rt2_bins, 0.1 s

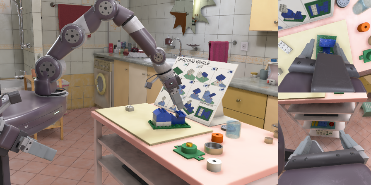R 275 -212 93, 42 70 -58, 87 -49 4, 94. L 552 365 98, 39 17 -90, 37 -93 -1, 67. Base. Camera 692 -800 391, -25 94 -21, 96 26 2

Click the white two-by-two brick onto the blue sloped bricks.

0 128 128 128 128 128 128 0 114 135 130 128 129 114 113 128 128 128
